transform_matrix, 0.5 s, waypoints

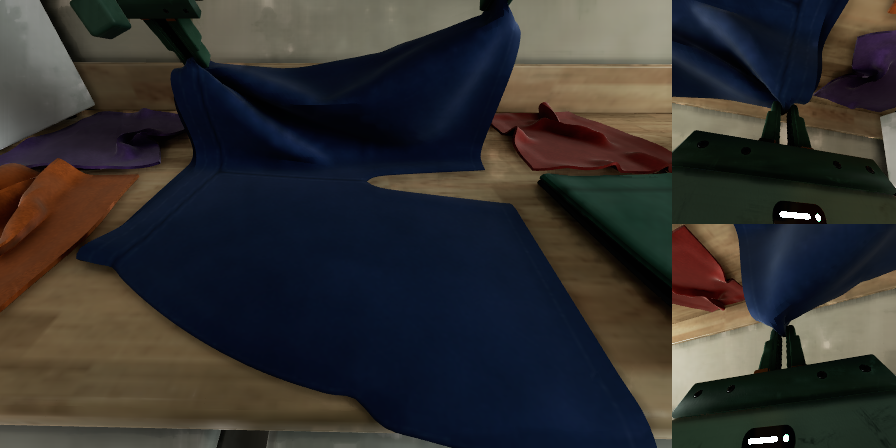R 689 -183 1124, 77 -8 -63, 10 99 0, 8. L 695 185 1064, 64 -7 -77, 10 99 -1, 10. Base. Head 0 40. Camera 278 0 1129, 76 0 -64, 0 -100 0
right matrix: -0.627 0.103 0.772 0.689 0.067 0.995 -0.078 -0.183 -0.776 0.003 -0.631 1.124; gripper: 0.008
left matrix: -0.763 0.104 0.638 0.695 0.074 0.994 -0.075 0.185 -0.643 -0.010 -0.766 1.064; gripper: 0.010
base: 0.000 0.000 0.000
head: 0.001 0.700

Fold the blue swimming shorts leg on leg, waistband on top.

right matrix: -0.632 0.104 0.768 0.628 0.068 0.995 -0.078 -0.176 -0.772 0.003 -0.636 1.132; gripper: 0.005
left matrix: -0.766 0.104 0.634 0.659 0.074 0.994 -0.074 0.188 -0.639 -0.010 -0.769 1.070; gripper: 0.006
